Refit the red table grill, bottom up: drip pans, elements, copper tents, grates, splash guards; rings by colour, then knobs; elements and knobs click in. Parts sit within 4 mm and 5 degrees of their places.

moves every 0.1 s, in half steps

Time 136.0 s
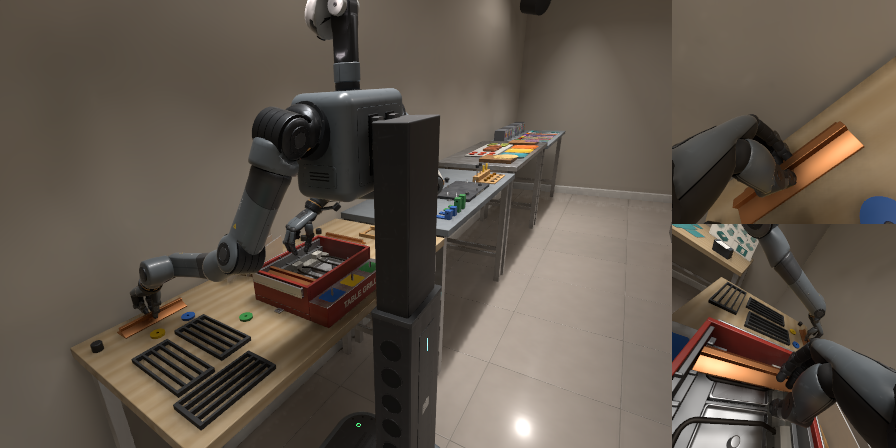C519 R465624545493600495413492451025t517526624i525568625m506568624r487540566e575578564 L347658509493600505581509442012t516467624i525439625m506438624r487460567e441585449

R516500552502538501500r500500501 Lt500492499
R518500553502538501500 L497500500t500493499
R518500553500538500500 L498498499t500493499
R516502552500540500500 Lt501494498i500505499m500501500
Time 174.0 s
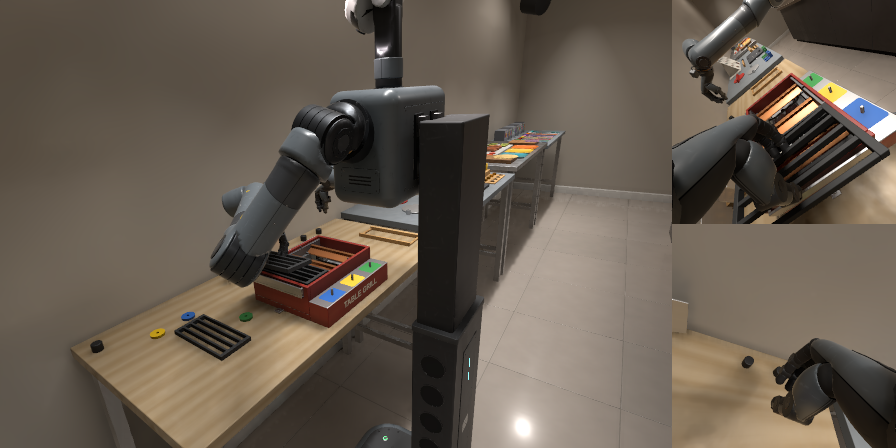C519 R481622648501600500452500588017t517530623i525564625m506563624r487540566e565576572 L447619518498600493441493420048t517486624i526421625m506421624r486458556e450574419

L576472582
L575474581
L571482575499500502500
L567494570
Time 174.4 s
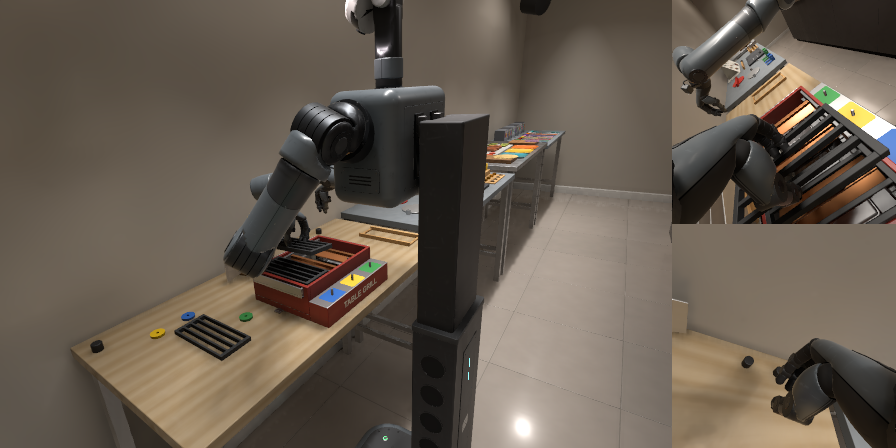C519 R481622648500600500452500588017t517530623i525564625m506563624r487540566e565576572 L465615537497600491441491420048t517486624i526421625m506421624r486458556e451578436

L557516557
L545534546
L528546526
L514546511
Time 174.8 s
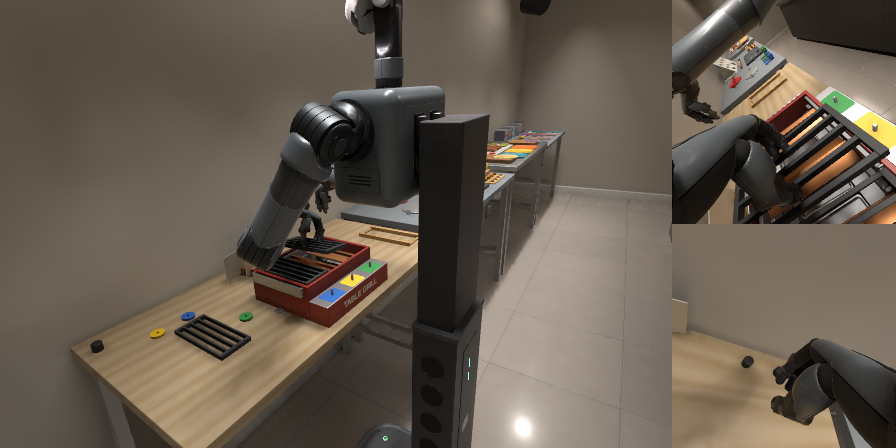C519 R481622648500600500452500588017t517530623i525564625m506563624r487540566e565576572 L475622547497600491441491420048t517486624i526421625m506421624r486458556e455580446

L504528501
hold
hold
hold
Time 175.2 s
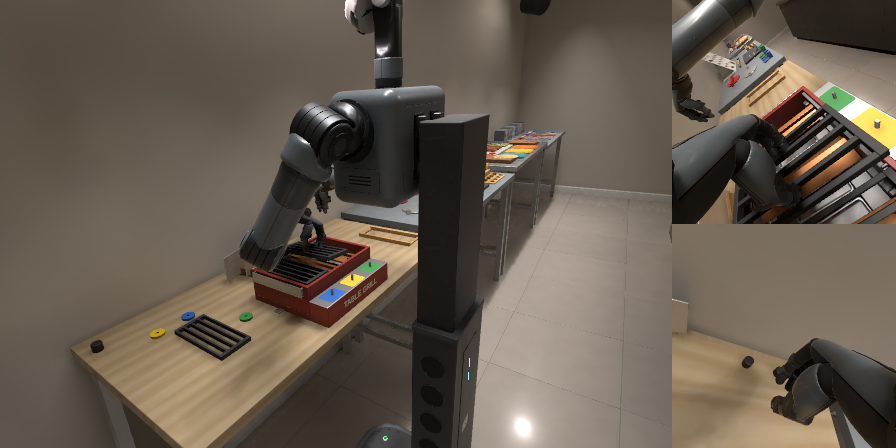C519 R481622648500600500452500588017t517530623i525564625m506563624r487540566e565576572 L476626548497600491441491420048t517486624i526421625m506421624r486458556e456581446

L501504498500500503500
L501512498
L501514498
L500510500502500501500
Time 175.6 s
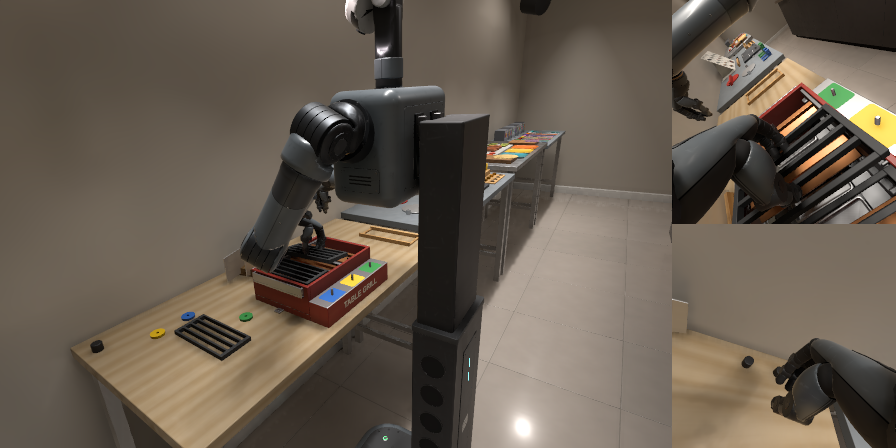C519 R481622648500600500452500588017t517530623i525564625m506563624r487540566e565576572 L476628548496600491441490420048t517486624i526421625m506421624r486458556e457581446

L498506503
L495500504
L498500503504502505500
L503502500505502506500
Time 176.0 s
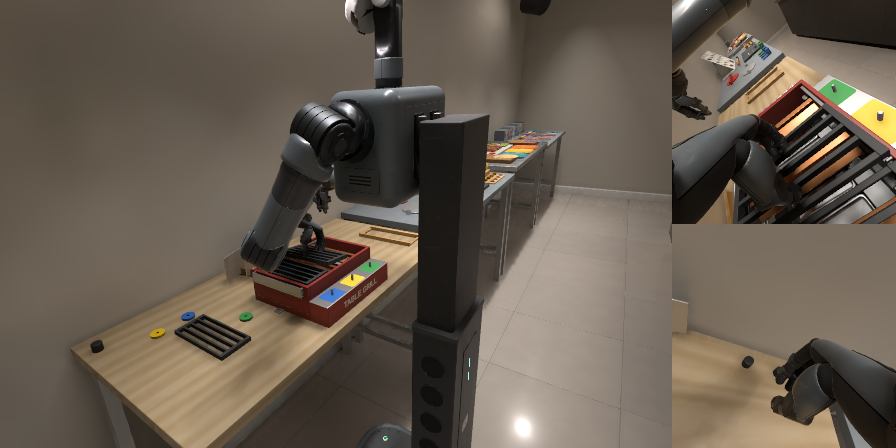C519 R481622648500600500452500588017t517530623i525564625m506563624r487540566e565576572 L475630548494600493440491420048t517486624i526421625m506421624r486458556e457581446

L506502502504500505500
L508500506
L505502504508500496500
L502506497516500489500
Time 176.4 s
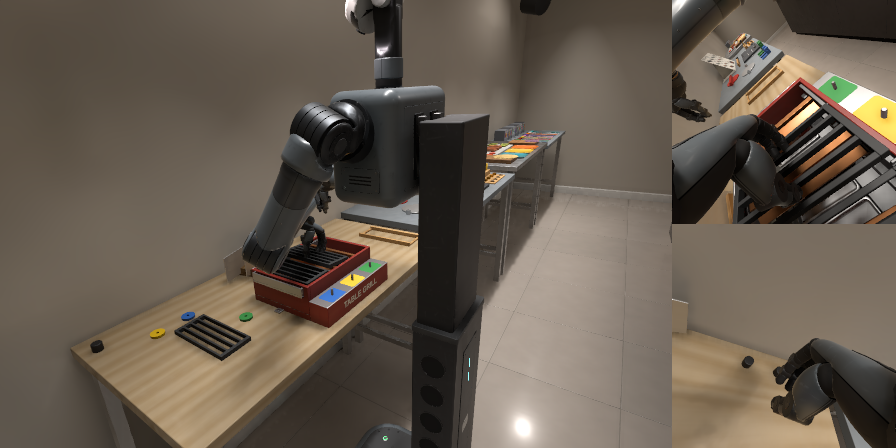C519 R481622648500600500452500588017t517530623i525564625m506563624r487540566e565576572 L476632549493600496440493420048t517486624i526421625m506421624r486458556e458582445

L499506494516500489500
L498504493510500493500
L498502496
L500502497
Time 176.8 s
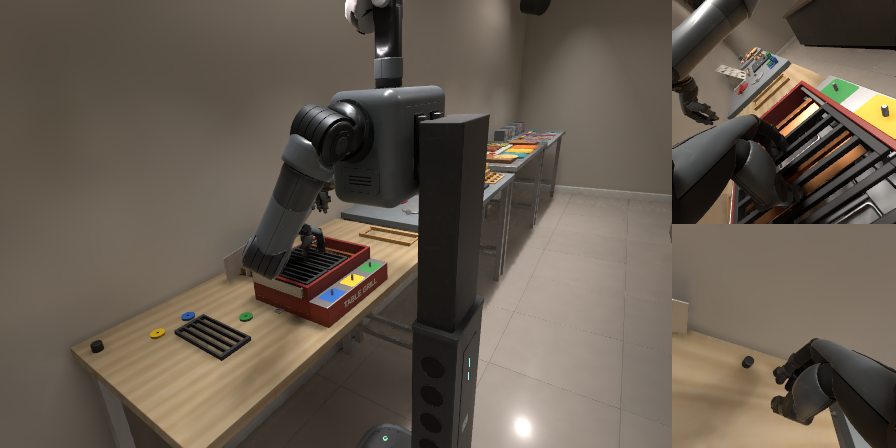C519 R481622648500600500452500588017t517530623i525564625m506563624r487540566e565576572 L476634548499600504440503420048t517486624i526421625m506421624r486458556e459583440

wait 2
L500502497t502480497i499509499m500510498
L501500498t500501500i500501500m500501500
Li500499500m500499500
L501496498t500501500i500498500m500498500
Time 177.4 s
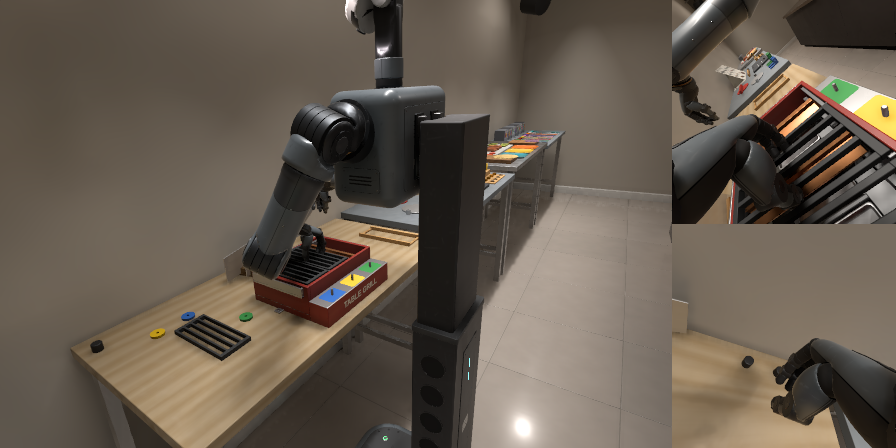C519 R481622648500600500452500588017t517530623i525564625m506563624r487540566e565576572 L476633548499600504440503420052t517489624i527420625m506421624r486458556e459583440

L500480497t500501500i500498500m500497500
L498462499t500502500i500497500m500497500e498498499
L494444495t500504500i500497500m500497500r500501504
L487436488t500501500i500499500m500499500r500502506
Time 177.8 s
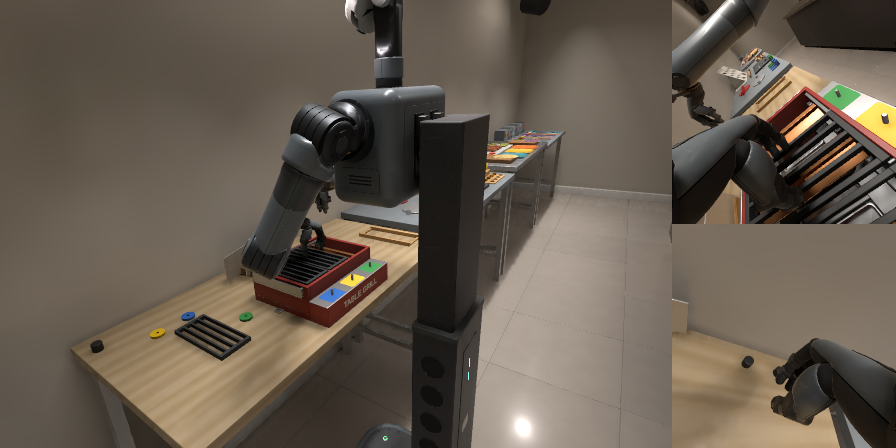C519 R481622648500600500452500588017t517530623i525564625m506563624r487540566e565576572 L475626548499600504440503420057t517491624i527417625m506417625r487458557e458582440

L472442474r500502508
L454458461t500498500i500501500m500501500
L442480447498500499500r500500504
L434496438
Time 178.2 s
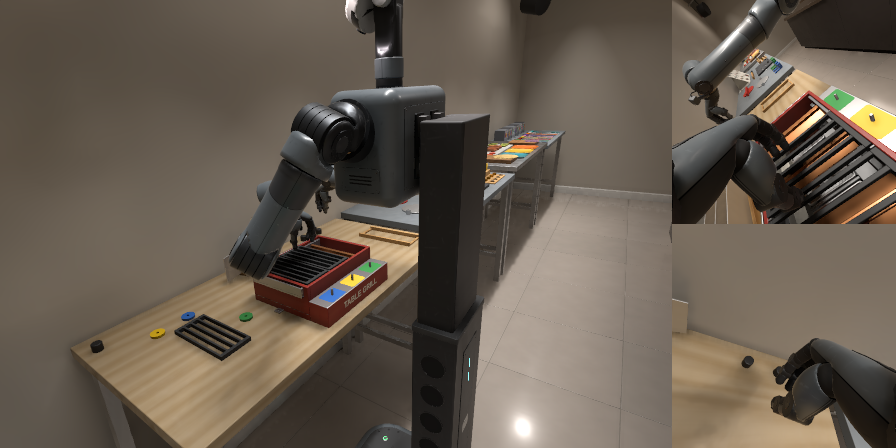C519 R481622648500600500452500588017t517530623i525564625m506563624r487540566e565576572 L466617540499600504440502420057t517490624i527417625m506417625r487460565e453579433

L429510432498500499500r500500502
L424516431
L424518431497500498500
L424520431e495480449
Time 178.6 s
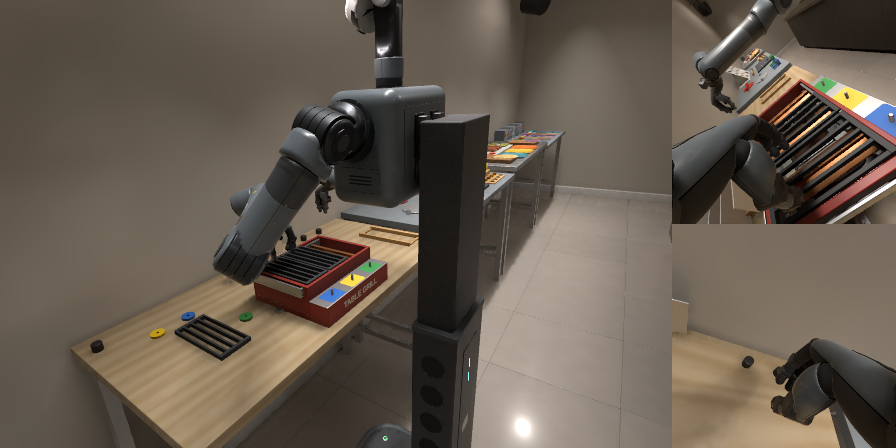C519 R481622648500600500452500588017t517530623i525564625m506563624r487540566e565576572 L451620525500600503441502420056t517490624i527417625m506417625r487460567e450574420

L423520430
L425520429497498500500
L425518429
L425520429497500500500
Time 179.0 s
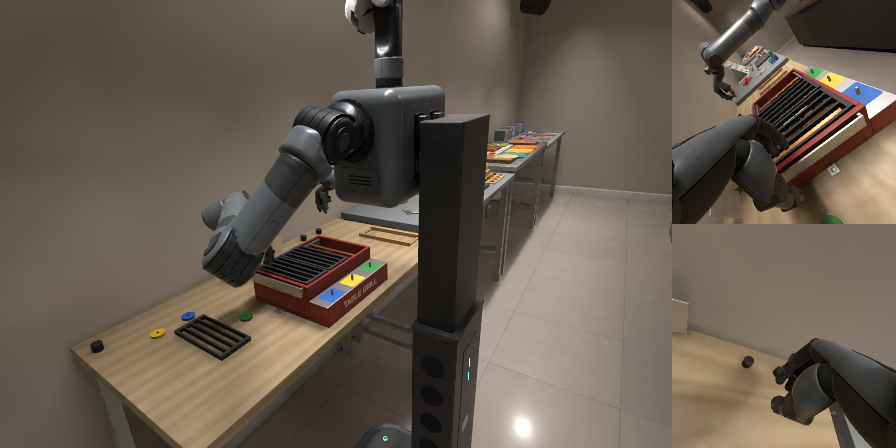C519 R481622648500600500452500588017t517530623i525564625m506563624r487540566e565576572 L434624510500600502441501419056t517490624i527417625m506417625r487460567e449569410

L424520431
L425520429498500499500
L427520431
L426524432497500500500
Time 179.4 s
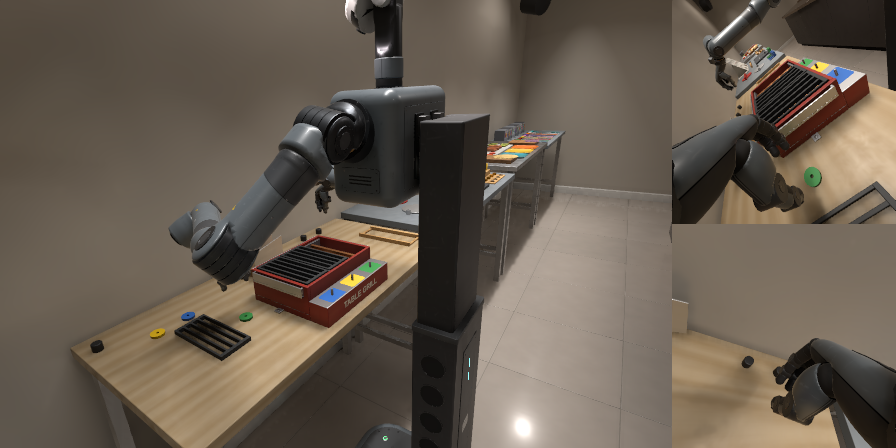C519 R481622648500600500452500588017t517530623i525564625m506563624r487540566e565576572 L418629495500600501441501419056t517490624i527417625m506417625r487460567e448565404

L432532437496500499500
L439540445
L454552458
L468560469
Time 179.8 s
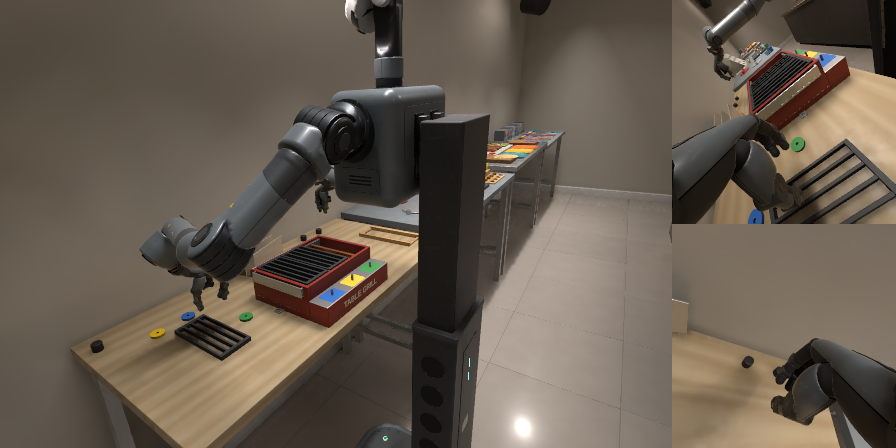C519 R481622648500600500452500588017t517530623i525564625m506563624r487540566e565576572 L405637483501600499441500419056t517490624i527417625m506417625r487460567e446564406

L482558481
L492548491
L498528496
L500510500
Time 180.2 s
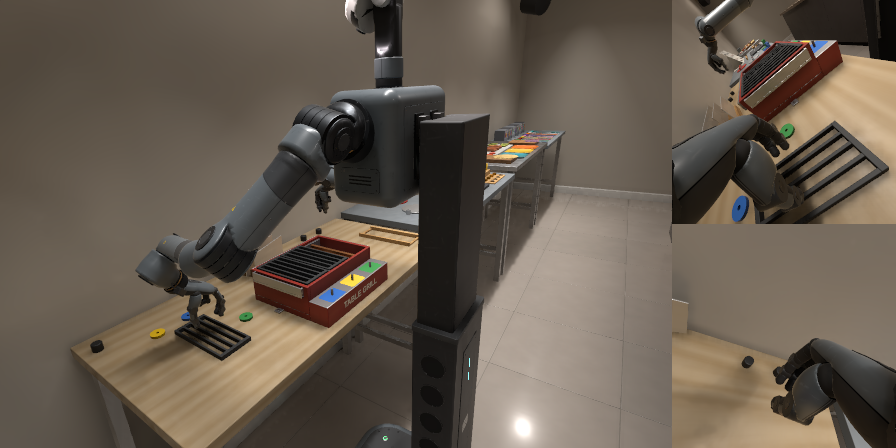C519 R481622648500600500452500588017t517530623i525564625m506563624r487540566e565576572 L402647480501600499441500419056t517490624i527417625m506417625r487460567e447567410

L500500500
hold
L500502500
L500518500
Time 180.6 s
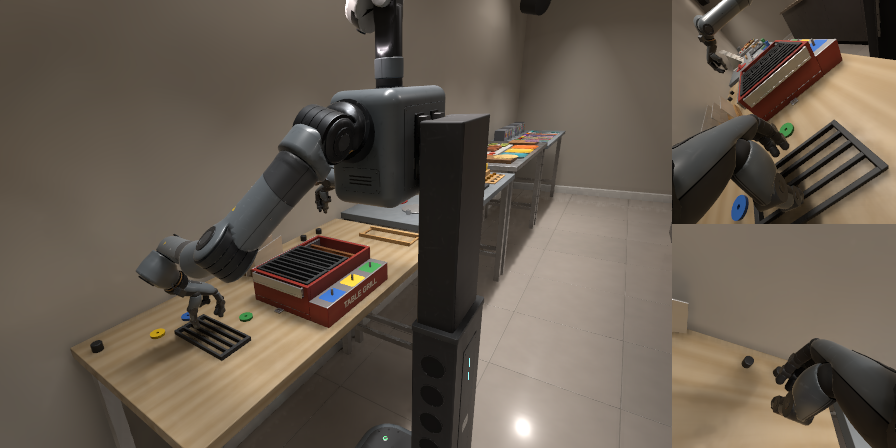C519 R481622648500600500452500588017t517530623i525564625m506563624r487540566e565576572 L402648480500600499441499419056t517490624i527417625m506417625r487460567e446567410

L502534501
L502542501
L500542500500498500500
L502538501
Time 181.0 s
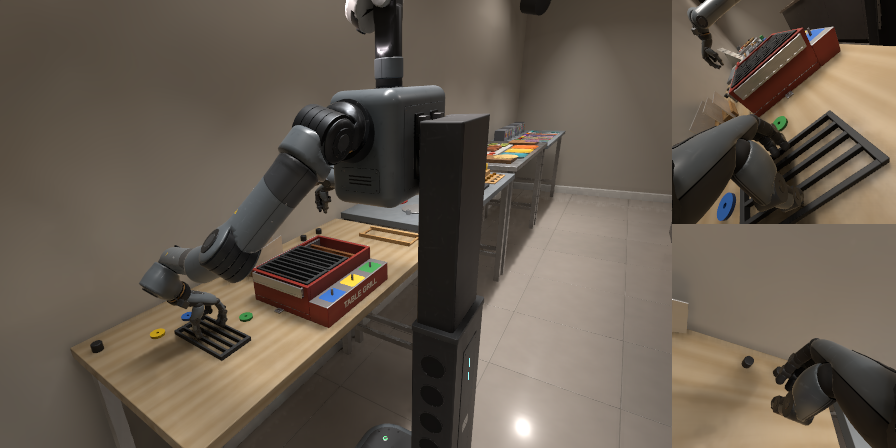C519 R481622648500600500452500588017t517530623i525564625m506563624r487540566e565576572 L402657480501600499442500419056t517490624i527417625m506417625r487460567e447570414

L501530498
L500522500
L500516500t500498500i500502500m500503500
L500516500500500500500t500496500i500504500m500499501
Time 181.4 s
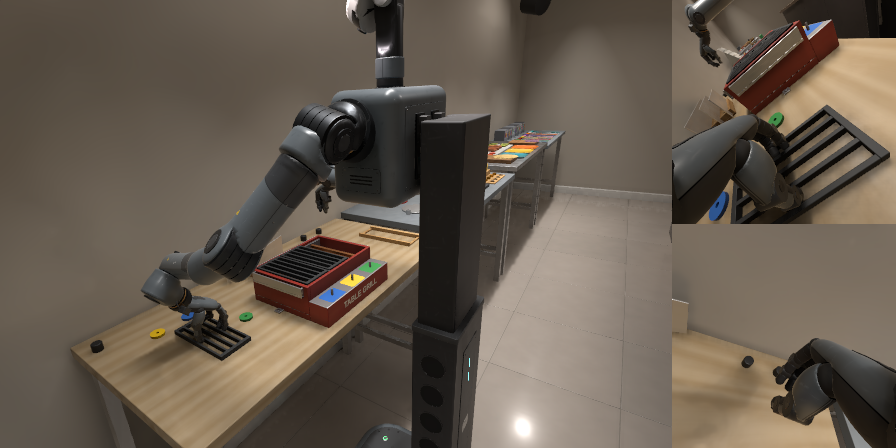C519 R481621647500600500452500588017t517530623i525564625m506563624r487540566e565576572 L403660480500600500442500419053t517489624i527418625m506419624r487460567e447571417

Li500504500m500499501
Lt500501500i500501500
Lt501488498i500506499m500506499r500500499
Lt502474495i499513498m500512498r500500497
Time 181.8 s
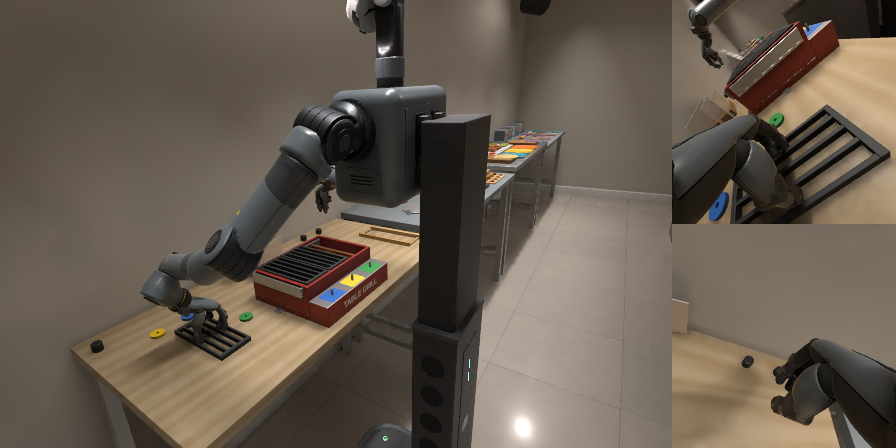C519 R481622647500600500452500588017t517530623i525564625m506563624r487540566e565576572 L402660480501600501442502419050t517487624i527420625m506420623r487460566e447571418

Lt503463490i499518497m500517496
Lr500500497
Lt503463490i498519497m500519496r500500497
Lr500500497
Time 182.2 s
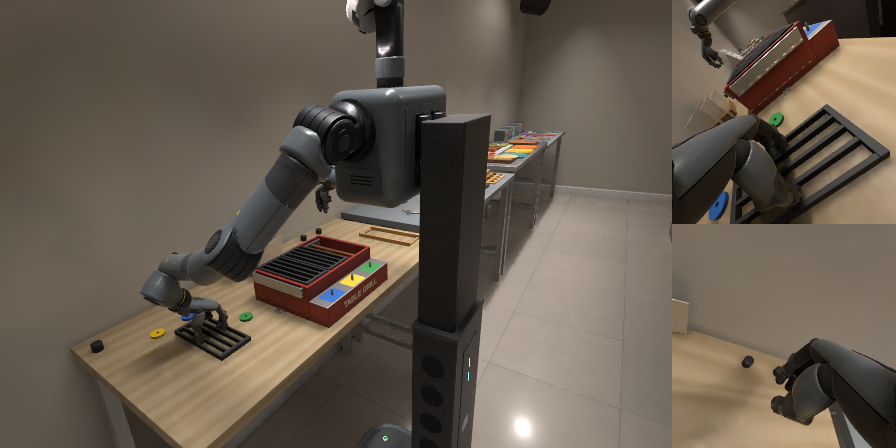C519 R481621647500600500452500588017t517530623i525564625m506563624r487540566e565576572 L402660480501600501442501419048t517485623i527420625m506420623r487460563e447571418

Lr500500497
hold
Lr500499497
hold
hold
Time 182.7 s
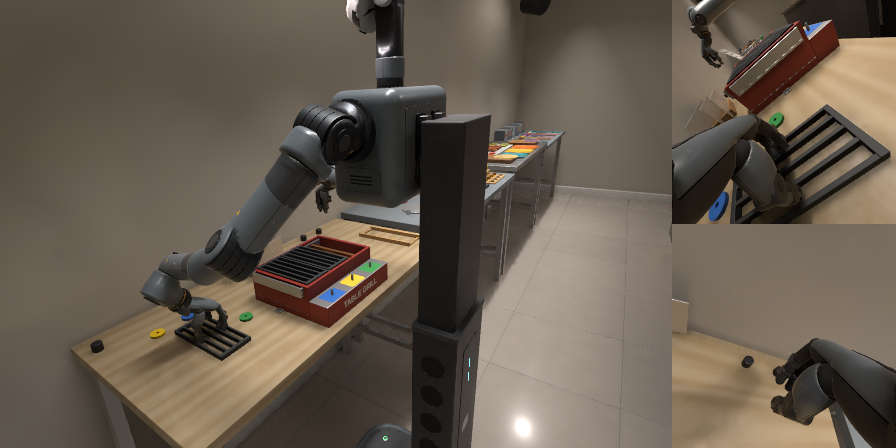C519 R481621647500600500452500588017t517530623i525564625m506563624r487540566e565576572 L402660480501600501442501419048t517486624i526421625m506421624r487459559e447571418

L500502500r500499498
L500492500
L500478500
L502462501
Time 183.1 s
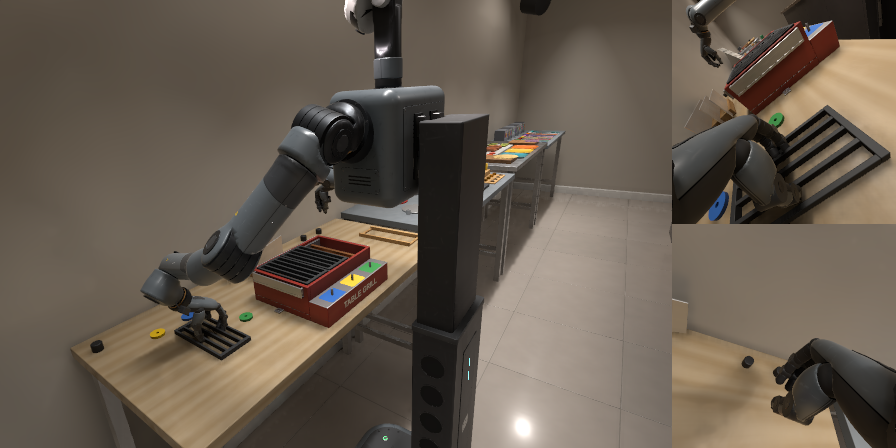C519 R481622648501600500452500588017t517530623i525564625m506563624r487540566e565576572 L402659480501600500442500419048t516486624i526421625m506421624r487458557e447571416

L505436506
L513418510
L518406519
L527410528499500502500
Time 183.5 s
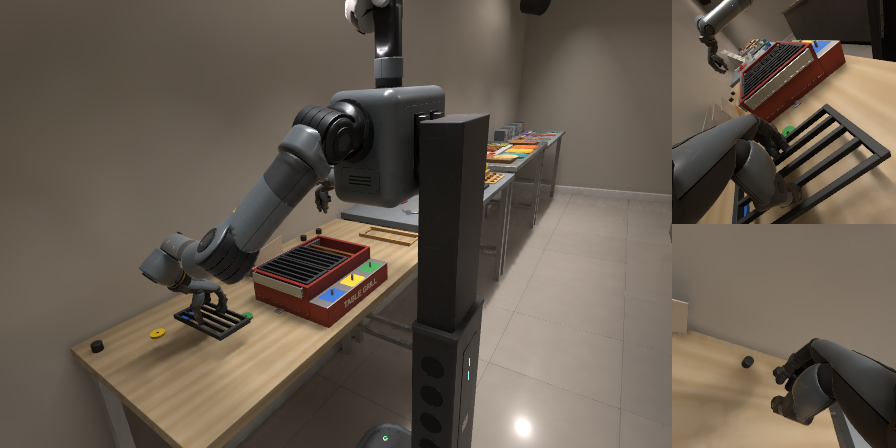C519 R481622648500600500452500588017t517530623i525564625m506563624r487540566e565576572 L404647482501600499442500419048t516486624i526421625m506421624r487458557e447567408

L539422539
L547432547
L557440557497500500500
L565448566
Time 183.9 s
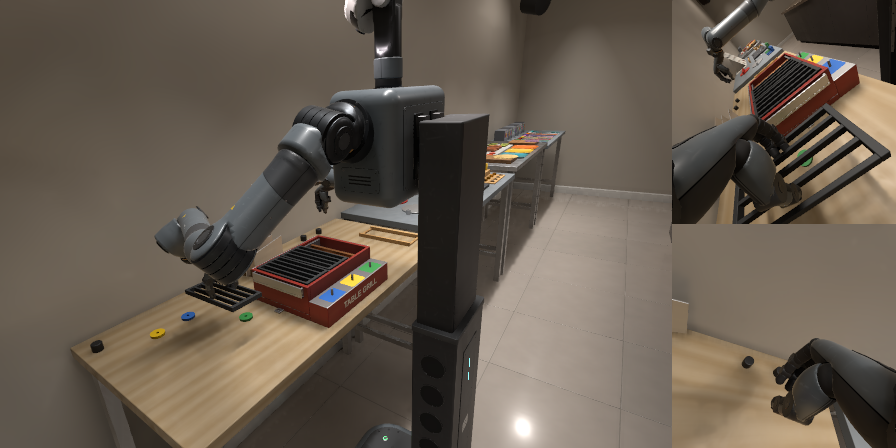C519 R481622648501600500452500588017t517530623i525564625m506563624r487540566e565576572 L414630492500600498442498419048t516486624i526421625m506421624r487458556e447565405

L571458573
L574468575499500502500
L575476576
L578482576
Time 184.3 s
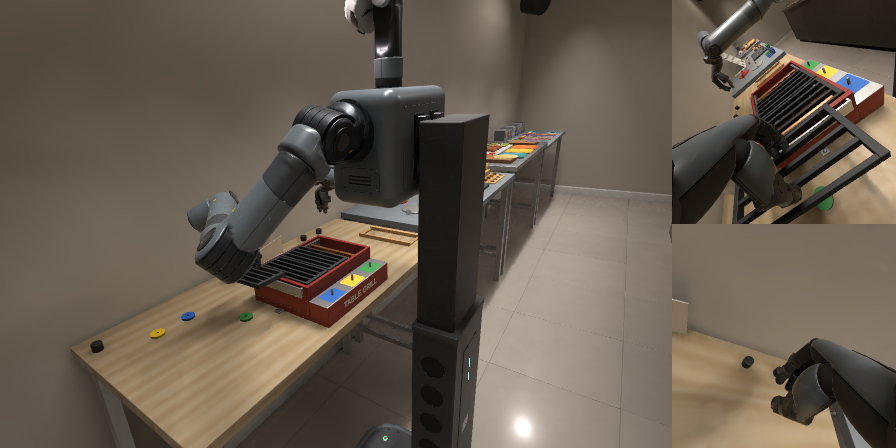C519 R481622648501600500452500588017t517530623i525564625m506563624r487540566e565576572 L428624506499600496442496419048t516486624i526421625m506421624r487458556e447568411

L578486576500502500500
L577486577499502502500
L577486577
L578486576499500502500
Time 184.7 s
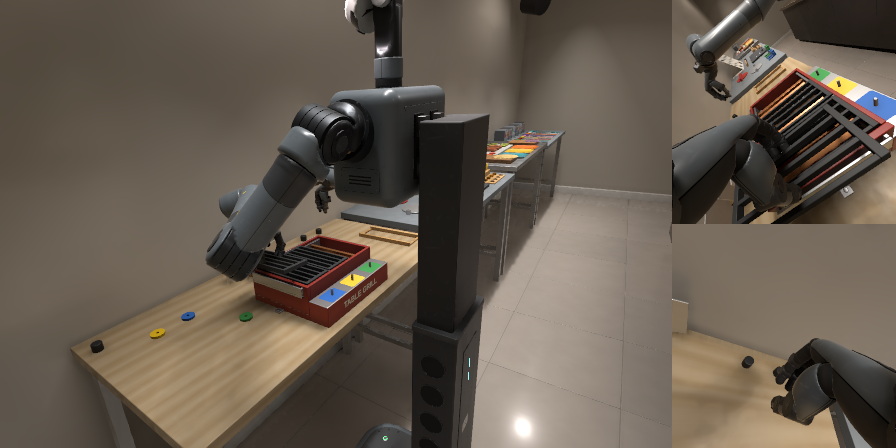C519 R481622648501600500452500588017t517530623i525564625m506563624r487540566e565576572 L446622525498600495441495419048t516486624i526421625m506421624r487458556e447573423

L578486576
L578484576499500502500
L578484576
L578486576499500502500t505463489m500519494r500499500
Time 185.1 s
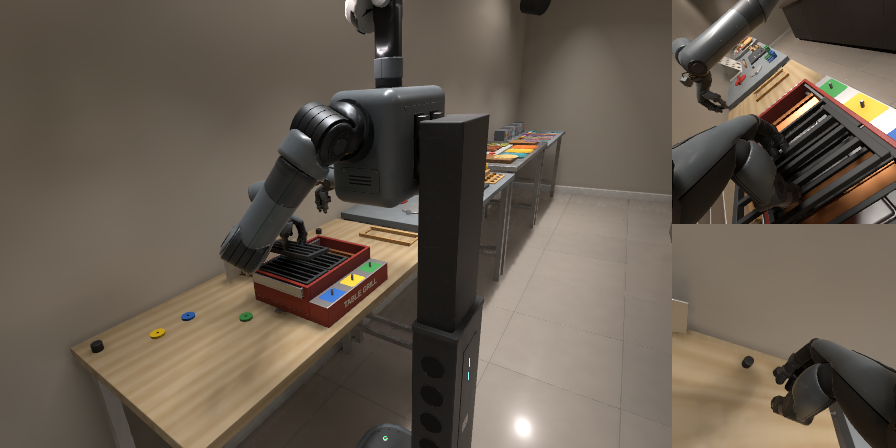C519 R481622648501600500452500588017t517530623i525564625m506563624r487540566e565576572 L462619541497600493441493419048t516486624i526421625m506421624r487458556e449576438

L578486576
L578486576500500500500
L578486576500500500500
L576490572499500502500e513482582
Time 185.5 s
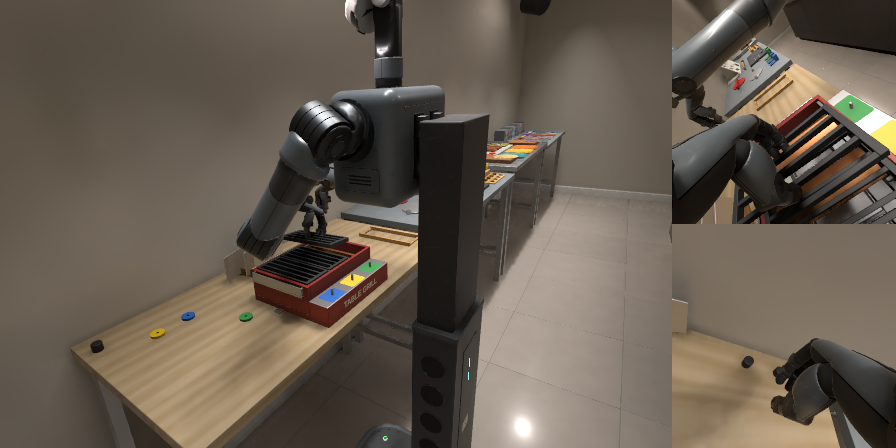C519 R481622648501600500452500588017t517530623i525564625m506563624r487540566e565576572 L477618556497600492441492420048t517486624i527421625m506420624r486457556e454577456

L569504564e512480574
L557520555500500500500
L537534535
L518538516
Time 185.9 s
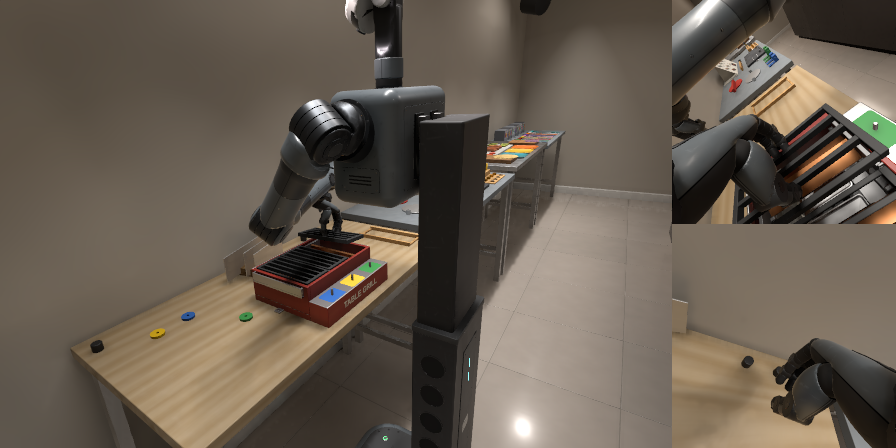C519 R481622648500600500452500588017t517530623i525564625m506563624r487540566e565576572 L491622569496599491441490420048t517485624i527420625m506420624r486457556e458574469

L506526502
hold
hold
hold
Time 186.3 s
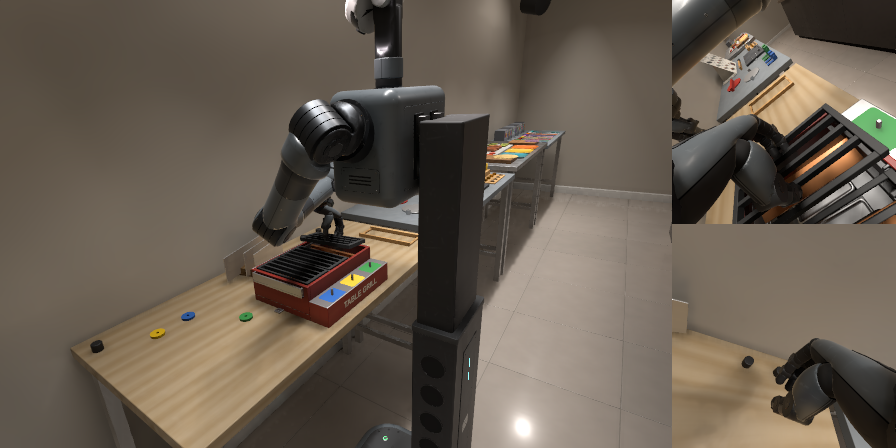C519 R481622648500600500452500588017t517530623i525564625m506563624r487540566e565576572 L492626570496600491441490420048t517486624i527420625m506420624r486457556e460575469

L498502499500502500500
L498510499
L500512497
L501510498
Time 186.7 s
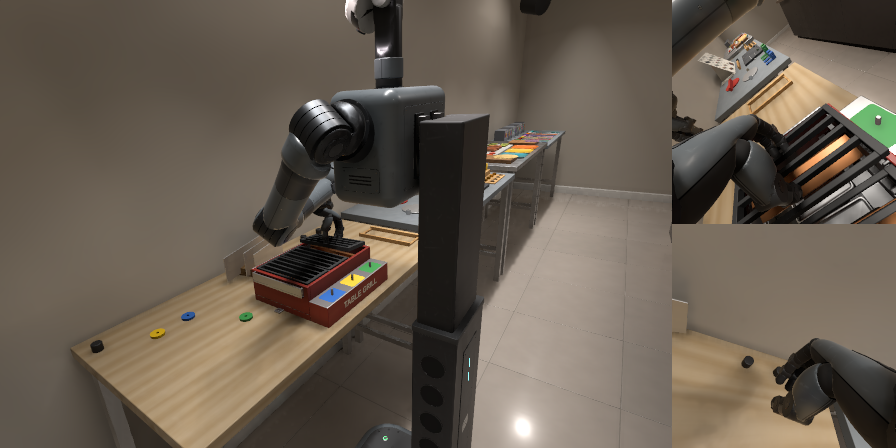C519 R481622648500600500452500588017t517530623i525564625m506563624r487540566e565576572 L492629570496600491441490420048t517486624i527420625m506420624r486457556e460575469

L497504500
L495500504502500501500
L498500503504500505500
L502502501505502506500
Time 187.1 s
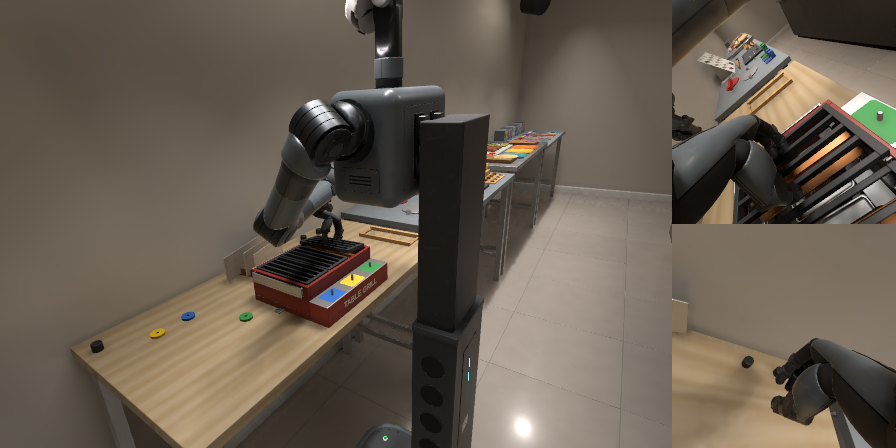C519 R481622648500600500452500588017t517530623i525564625m506563624r487540566e565576572 L491630570494600492441490420048t517486624i527420625m506420624r486457556e460575469

L506502505504500505500
L508500506503500502500t503464490m500520494
L505502504508500496500
L500504497516500489500
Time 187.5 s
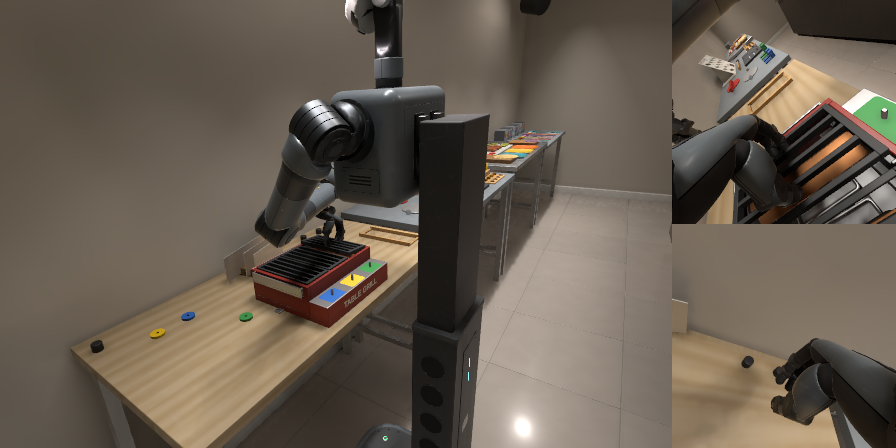C519 R481622648500600500452500588017t517530623i525564625m506563624r487540566e565576572 L492632571493600496440493420048t517486624i526421625m506421624r486457556e461576469

L496506492516500489500
L496504492510500493500
L499504494
hold
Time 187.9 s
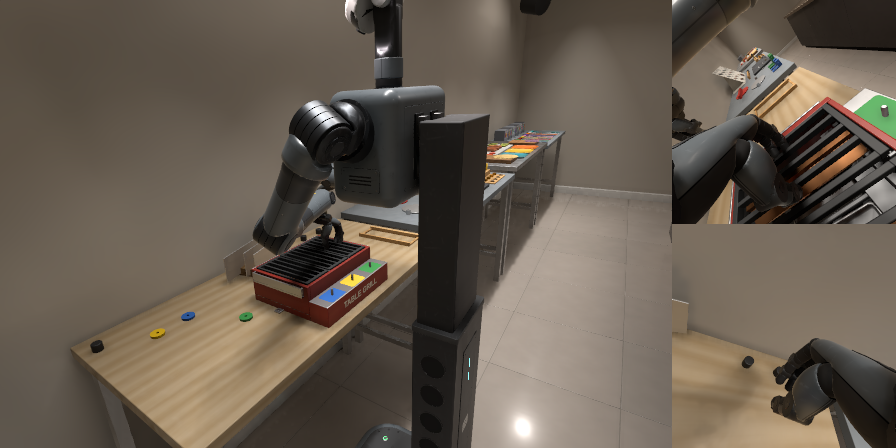C519 R481622648500600500452500588017t517530623i525564625m506563624r487540566e565576572 L491633570499600504440502420048t517486624i526421625m506421624r486457556e461578464

L501500498
hold
hold
R498480493500498500500 L501502498t501481497i499510499m500510498
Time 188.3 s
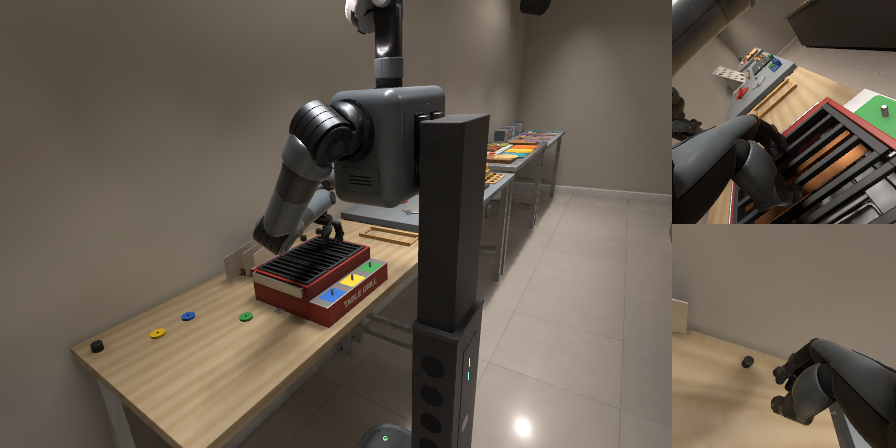C519 R481621648500600500452500588017t517530623i525564625m506563624r487540566e565576572 L492634570499600504440503420048t517486624i526421625m506421624r486457556e461578464

R495460484 L500500500t500501500i500501500m500501500
R486454462500494500500e513496502 Li500499500m500499500
R477462438500488500500 L500496497t500501500i500498500m500498500
R464478418502484501500 L500480497t500501500i500498500m500497500
